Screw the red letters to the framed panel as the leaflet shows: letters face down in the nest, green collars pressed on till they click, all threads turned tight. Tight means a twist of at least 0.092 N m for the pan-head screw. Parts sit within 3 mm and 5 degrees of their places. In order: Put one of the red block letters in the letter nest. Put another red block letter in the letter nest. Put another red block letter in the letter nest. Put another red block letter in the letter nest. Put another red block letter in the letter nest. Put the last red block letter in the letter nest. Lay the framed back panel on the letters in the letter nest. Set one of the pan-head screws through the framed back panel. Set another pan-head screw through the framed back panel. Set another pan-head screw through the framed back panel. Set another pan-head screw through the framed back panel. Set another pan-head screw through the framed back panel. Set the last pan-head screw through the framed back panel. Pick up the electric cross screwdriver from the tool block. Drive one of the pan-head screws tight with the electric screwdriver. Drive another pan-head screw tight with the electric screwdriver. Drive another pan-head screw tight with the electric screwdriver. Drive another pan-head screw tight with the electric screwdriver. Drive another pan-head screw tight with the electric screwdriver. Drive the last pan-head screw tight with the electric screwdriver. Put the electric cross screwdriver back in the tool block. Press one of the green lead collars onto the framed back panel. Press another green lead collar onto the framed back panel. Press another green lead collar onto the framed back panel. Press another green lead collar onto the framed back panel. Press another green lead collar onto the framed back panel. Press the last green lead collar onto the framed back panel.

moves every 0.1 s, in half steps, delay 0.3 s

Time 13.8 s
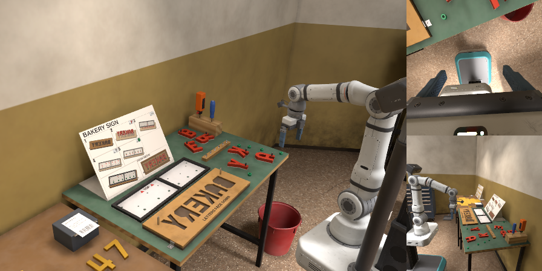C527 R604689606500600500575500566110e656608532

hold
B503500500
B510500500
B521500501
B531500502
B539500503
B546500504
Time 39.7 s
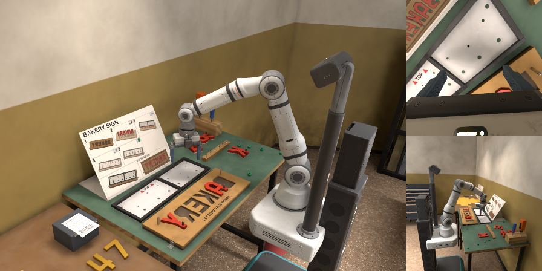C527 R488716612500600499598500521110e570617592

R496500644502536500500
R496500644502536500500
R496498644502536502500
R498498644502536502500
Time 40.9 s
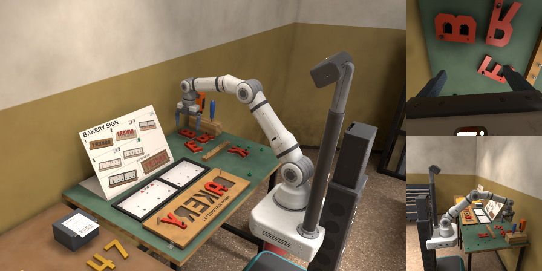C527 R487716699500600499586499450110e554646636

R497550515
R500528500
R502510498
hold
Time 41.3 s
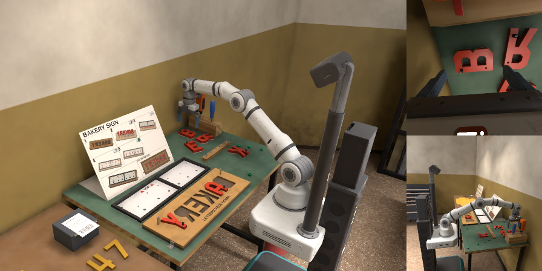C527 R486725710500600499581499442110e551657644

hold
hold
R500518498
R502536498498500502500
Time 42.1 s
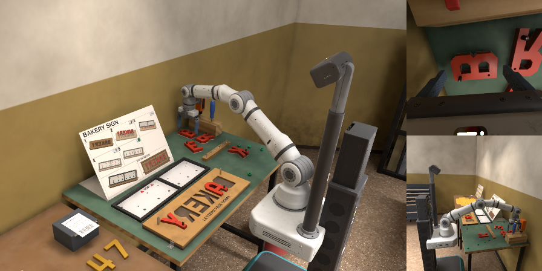C527 R487734709499600499582500442110e551658644

R502500500
R500498500502500500475
R500500500
hold
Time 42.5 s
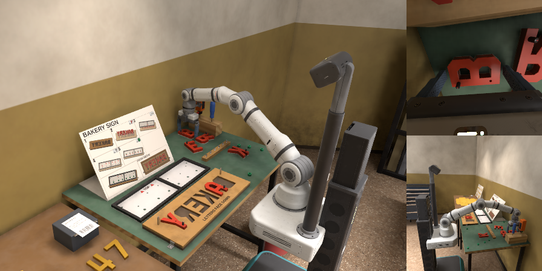C527 R487737709499600499582500442110e550659644

hold
hold
hold
hold
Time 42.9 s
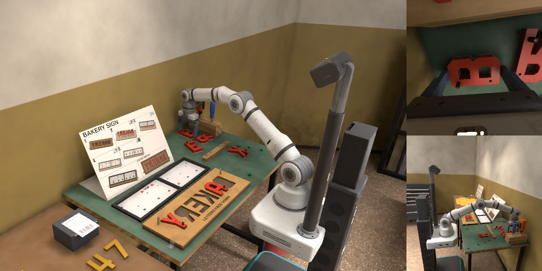C527 R486737709500600500582500442095e550658644

hold
R502476498
R503452493500496500500
R510432473500480500500
R519436448500462500500
R527454428500446500500
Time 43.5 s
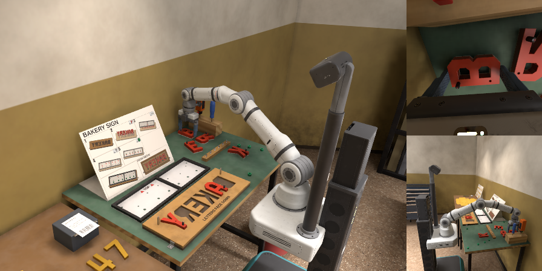C527 R487731709500600500583500444095e551657643

R530476417500438500500
R533492412500436498500
R533494412500436498500
R533492412498434500500
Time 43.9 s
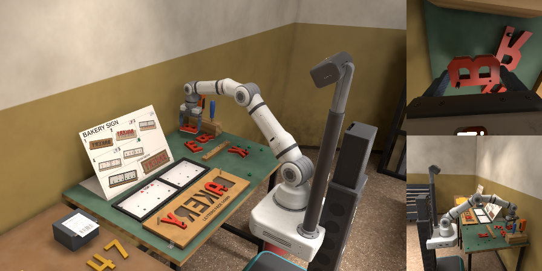C527 R492723694499600500598501479095e557641634

R534492414498434500500
R533492412500436500500
R533494412500436498500
R533494412500434498500
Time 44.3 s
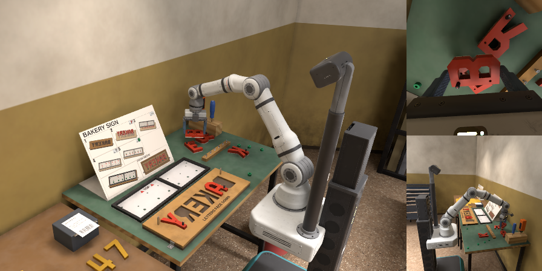C527 R499722677499600499597501524095e564629622

R534494414500434498500
R533492412500436500500
R533492412498436500500
R532494415498434500500
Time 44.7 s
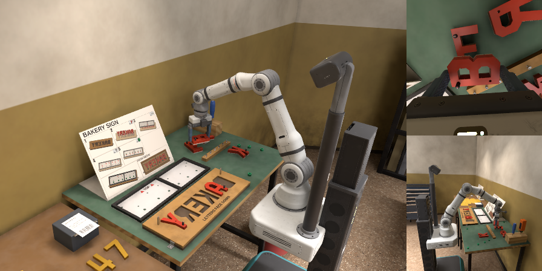C527 R506721659500600500576500564095e571620611

R532494415500434498500
R533494412500436498500
R533492412500436500500
R534492414498436500500
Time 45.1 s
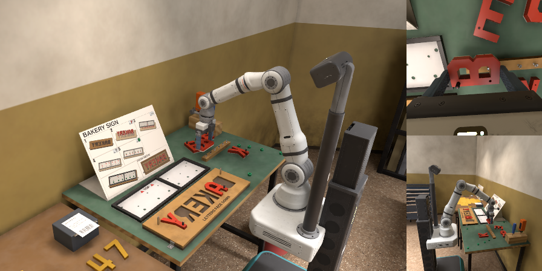C527 R512720644500600500545500589095e580614601

R532494415498434500500
R531494413498434500500
R533494412500436500500
R534492414500436498500
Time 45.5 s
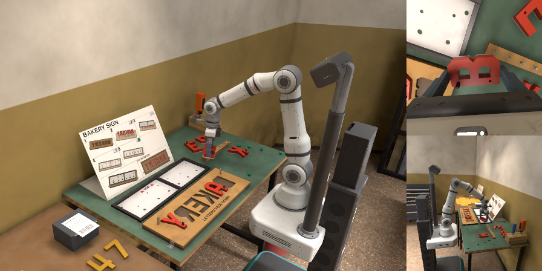C527 R518719627500600499501501600095e589610592

R534494414500436498500
R532494415498434500500
R533494412498436500500
R532496415498438500500
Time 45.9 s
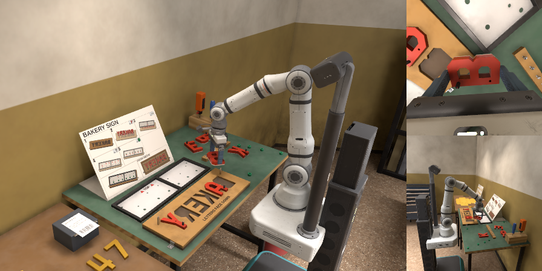C527 R525718610501600500457500590095e599608585

R527504422498442498500
R521528446498458498500
R512552471498478500500
R504558489500492500500
